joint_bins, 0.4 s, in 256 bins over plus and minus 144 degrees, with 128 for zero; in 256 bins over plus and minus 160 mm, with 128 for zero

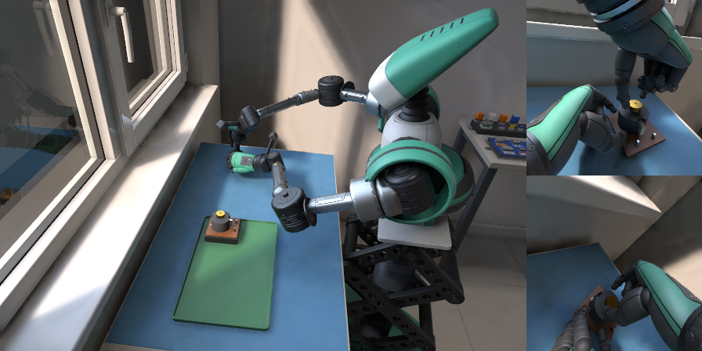R joints 90 35 -91 84 42 -90 103, 630 -217 65, 7 -4 -100, 63 -77 8, 21, tips 15 22 125, 15 71 126, 6 44 75, -10 40 66, -22 39 60. L joints 69 4 -90 74 -6 -53 133, 604 -182 25, 40 -61 -69, -91 -33 -25, 24, tips 17 -20 124, 15 -74 126, 6 -44 74, -10 -40 66, -21 -39 60. Torso joints 222. Base. Camera 195 963 835, 21 -79 -58, -96 -29 4

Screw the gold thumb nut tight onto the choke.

127 134 129 134 131 138 113 47 128 129 128 127 126 128 128 128 128 128 128 128 128 128 128 128 128 128 128 128 128 128 92 128 128 128 128 128 128 128 128 128 128 128 128 128 128 128 128 128 128 128
